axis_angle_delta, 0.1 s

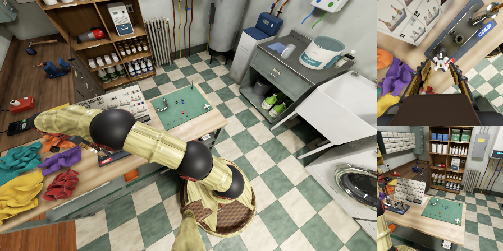R 497 598 154, 0 0 -100, -65 -76 0, 52. Base. Camera 40 176 859, 46 -20 -86, -38 -93 1

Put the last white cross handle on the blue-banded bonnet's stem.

position: 0.3 -2.4 1.8; rotation: -0.78 0.62 -0.06 0.2
base: 0.0 0.0 0.0
